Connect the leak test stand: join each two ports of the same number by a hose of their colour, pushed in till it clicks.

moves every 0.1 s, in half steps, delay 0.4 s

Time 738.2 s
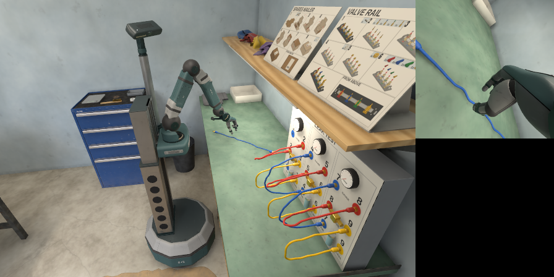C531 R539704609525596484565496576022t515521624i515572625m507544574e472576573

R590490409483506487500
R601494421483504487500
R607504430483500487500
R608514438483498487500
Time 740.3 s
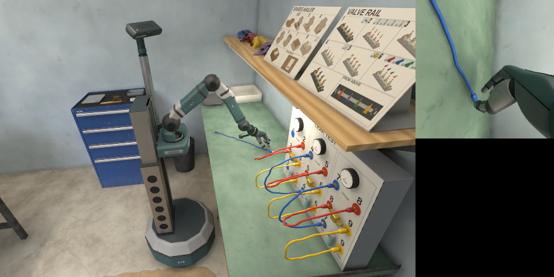C531 R589714569545579458568500573012t515528624i515566626m507544574e501596561

R500504500500498498500t500505500i501494500
R498504500496494494500t500505500i501493500
R496504500489490489500t500505500i501493499
R494506498485486481500t500506500i501492498
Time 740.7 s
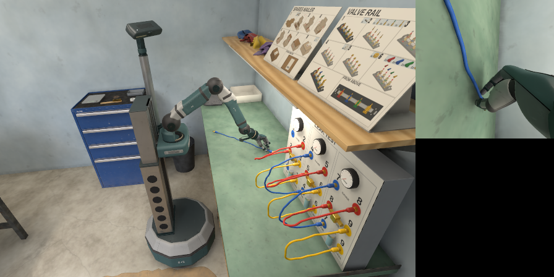C531 R590721570545579458567500574004t515533625i516560626m507544574e504601562

R494508498480482475500t500507500i501492498
R496508500480484475500t500506498i501493498
R496506500485488481500t501510496i502487496m500500498
R498504498491494489500t501515494i503483494m500500497
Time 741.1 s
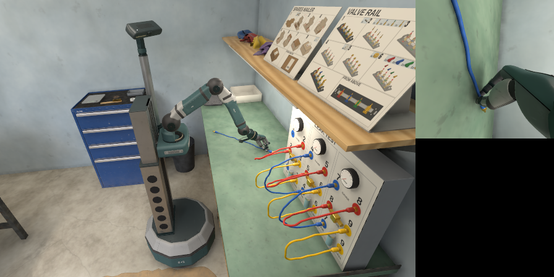C531 R590721571549576458566499575000t515536625i516556627m507544574e505602562

R498504498m500500497
Rm500500497
Rm500500497
Rm500500497
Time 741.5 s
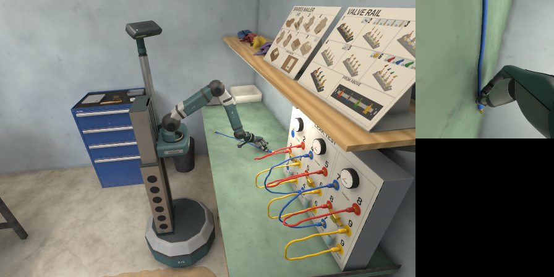C531 R590721571565562455557500582000t515537626i516555626m507544574e507605563

R498502498t501521493i503482493m500500497
R486496497t503532486i506471486m500500497
R468486496t504543477i507461476m500500497
R439470490498498502500t504544477m500500497
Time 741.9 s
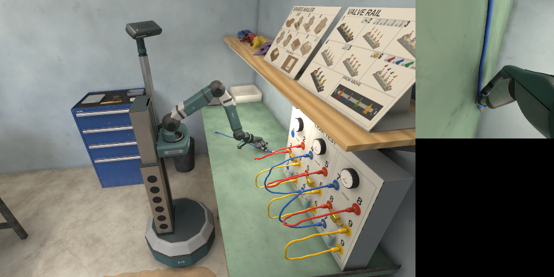C531 R589721571568558455556500583000t516535626i516553626m507544569e507605563

R418456482490496503500t503537482i506466481
R406450469470486504500t502530488i505472487m500501498
R408452452450476508500t503532485i506469484
R428460425441476512500t503536483i507465481
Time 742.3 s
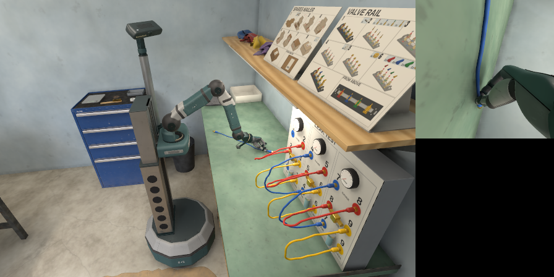C531 R587720570567559455556500583000t516536626i517553626m507544566e506603563

R455472401439478514500t504539480i508462478
R482486385439480518500t505542477i509459475
R501496378441480520500
R511498371443480522500
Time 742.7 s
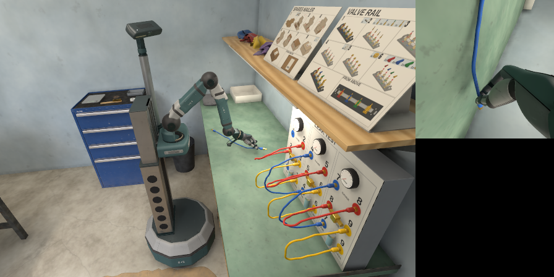C531 R569710565570552451547518586000t516537626i516554626m507545563e495590561

R511498369448478524500
R513498369450476526500
R519498372454474527500
R537498379458472529500
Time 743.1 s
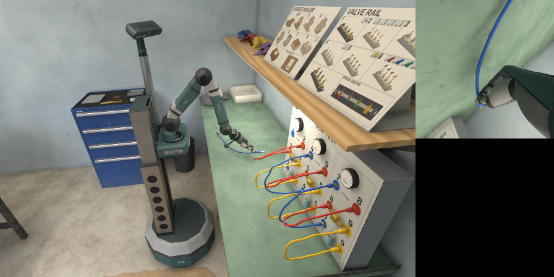C531 R563706544573537443530557576000t516537625i516554626m507545563e489584552

R554498392464470529500
R562498417477480520500
R558498444
R546498467
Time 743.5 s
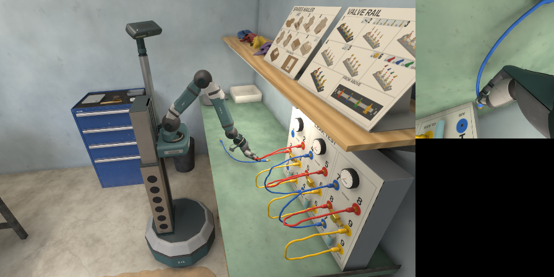C531 R566706519577530444506584554000t516537625i516554626m507545563e489584542

R529500482t503536483i507465481
R513500491t502529488i505471487m500501498
Rt501523492i504478491
Rm500500499
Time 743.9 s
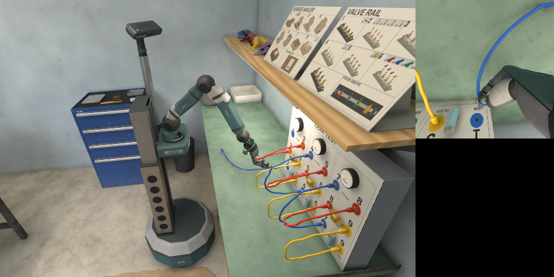C531 R577706504581532450487591539000t516537625i516554626m507545563e493589535

R500500500500500500500m500500501
hold
Rm500500501
hold
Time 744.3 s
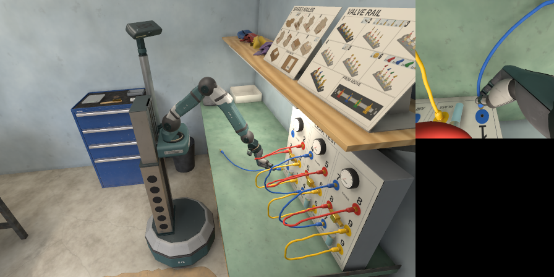C531 R582705500580532450488592538000t516537626i517554626m507546561e495591534

hold
R504498504499502492500
R508496505499502484500
R510498505497502484500
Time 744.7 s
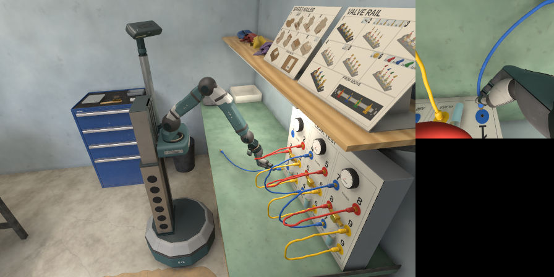C531 R582706500580532449488592538000t516537626i516555626m507546562e495591534

R508500503497500488500
R504502504500500494500
hold
hold
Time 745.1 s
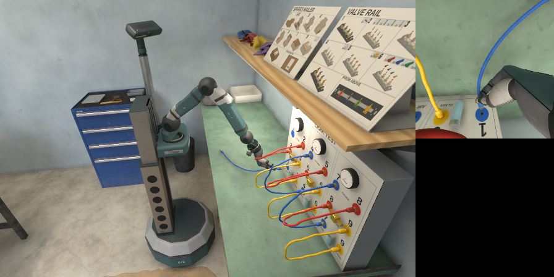C531 R583705501581528449493592538000t516537626i516555626m507545562e495592534

hold
hold
hold
hold
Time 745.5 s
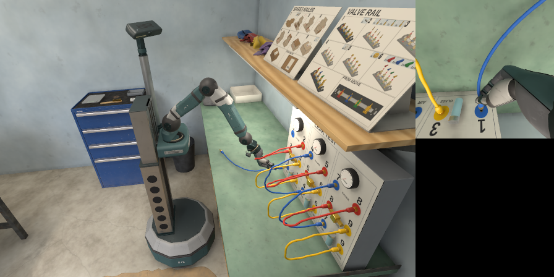C531 R584705501582523448498593537000t516537626i516555626m507545562e496592534

R502498498
R506498498
R508498499
R508500501
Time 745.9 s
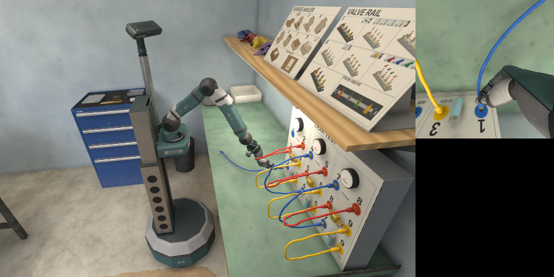C531 R584705501582523448498593537000t516537626i516555626m507545562e496592534

R510500503500498500500
R510498503
R512498505
R516498505500498500500
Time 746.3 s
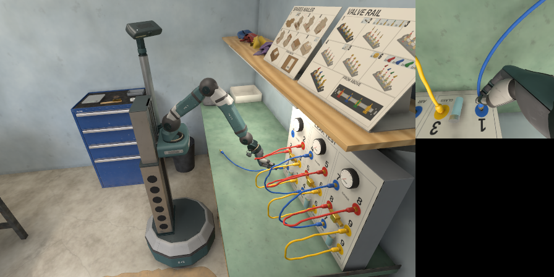C531 R585705501582523448498593537000t516537626i516555626m507545562e496593534

R520500505t502527489i505473488
R524500504t503530487i506469486
R528498504t503534484i506466483
R526498504500498500500t504537482i508463480
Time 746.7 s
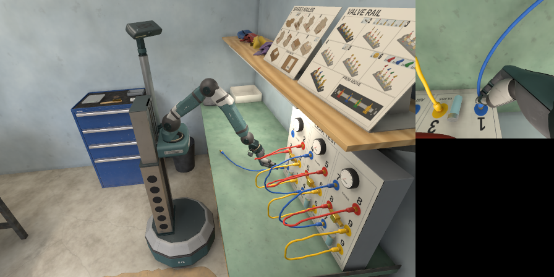C531 R587704502583523449498593537000t516537626i516555626m507545562e497593535

R528498504t504541479i508461477
R530498504498498498500t505542477i509459475
R528498504
hold
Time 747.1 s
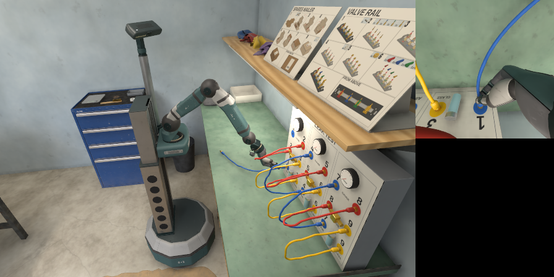C531 R590705502583523449497593538000t516537626i516554626m507545562e498595535

hold
R524496502498498498500
R526496504
hold
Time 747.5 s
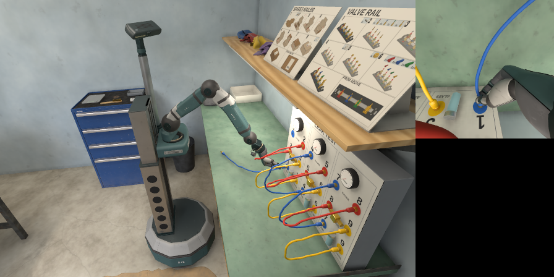C531 R591705502583524450497593538000t516538626i517554626m507545562e498595535

hold
hold
R522496502
hold
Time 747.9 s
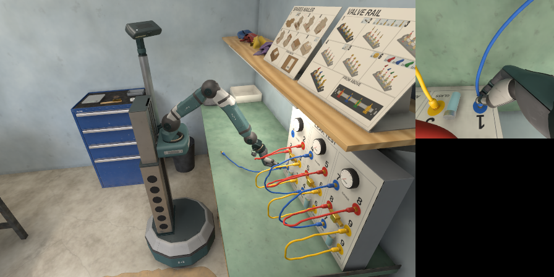C531 R591705502583524450496593538000t516537626i516554626m507545562e499596535

hold
R524496502
R526496502
R528496504
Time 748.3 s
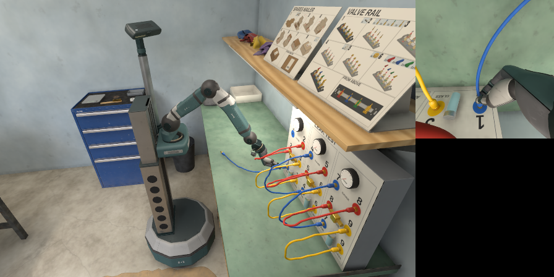C531 R591705502583524450496593538000t516537626i516554626m507545562e499595535

R530496504
R532496506
hold
hold
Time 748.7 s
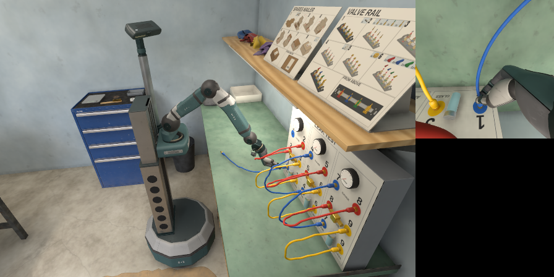C531 R591705502583524450496593538000t516537626i516554626m507545562e499595535

hold
R534494506
R536494505
R538494505
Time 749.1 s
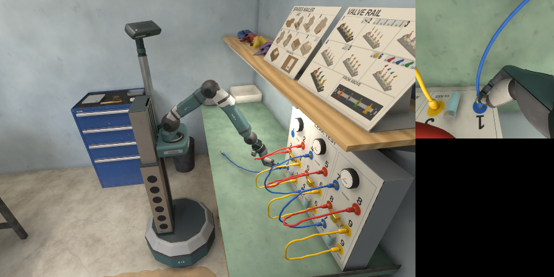C531 R591705502583524450496592538000t516537626i517554626m507545562e499596535

R538494505498496498500
R538494505
hold
hold
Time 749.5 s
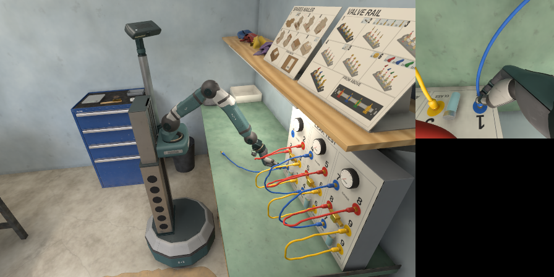C531 R591705502583524450496592538000t516538625i517554626m507545562e499596535

hold
R540494505
R543494507
R545494507
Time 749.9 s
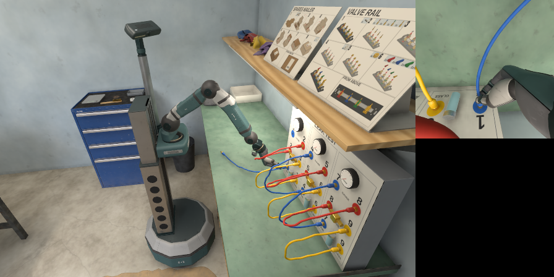C531 R592705502583524450496592538000t516538625i517554626m507545562e499596535

R547494507
hold
Rt504539480i508461478
Rt503535484i506465482
Rt502530487i505470486m500499502
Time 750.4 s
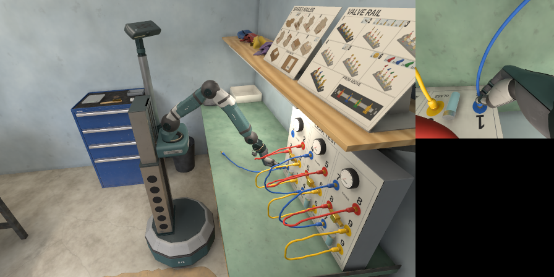C531 R592705502583525450496592538000t516538625i517554626m507545562e499596535

Rt501525490i504475489
R547492507t500520493i502480492m500499503
R549492507t500515495i502485495m500499503
R551494506498496496500t498511497i500488496m500499504
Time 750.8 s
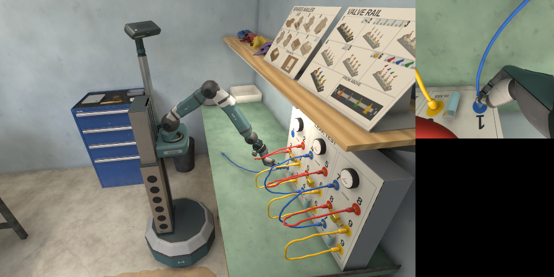C531 R592705502583525450496592538000t516537625i517554626m507545562e499596535

R546496505m500500504
hold
R542498503m500500502
hold
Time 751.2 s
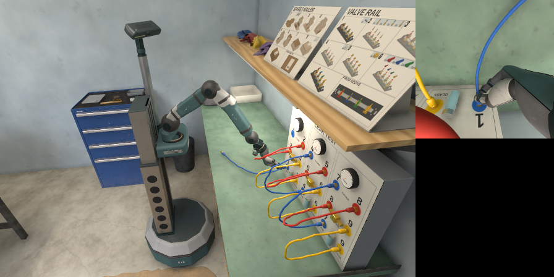C531 R593705503583525450496592538000t522539625i520557627m507544566e499596535

hold
R522498500t492503500i501488497m500500501
R506498500498500494500t491495501i500497499m500500502
R506500498t488485501i499508499m500500503
R508502499t488482501i499511499m500500503
